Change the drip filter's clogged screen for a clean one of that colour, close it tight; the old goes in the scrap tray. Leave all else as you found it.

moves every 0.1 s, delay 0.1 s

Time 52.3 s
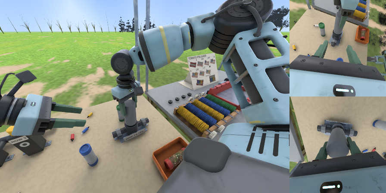C534 R483579334501600500424500435057e556499327 L448560307562561549562500421060e390533208

R499502497500556501500e501500500
R499502497500557501500e501500500
R499502497500557501500e501500500
R499502497500557501500e501500500
R499502497500557501500e501500500
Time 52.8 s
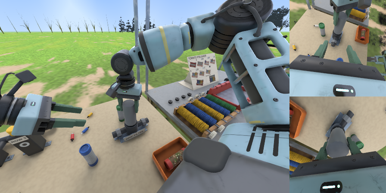C534 R483579334501600500407501536057e556499327 L448560307562561549562500421060e390533208

R499502497500557501500e501500500
R499502497500556501500e501500500
R499502497500545501500e501500500
R499502497500523501500
hold
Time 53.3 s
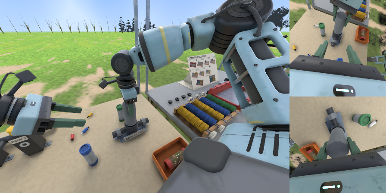C534 R483579334501600500464500593057e556499327 L449560307562561549562500421060e390533208

hold
R499502497500501501511
hold
hold
hold
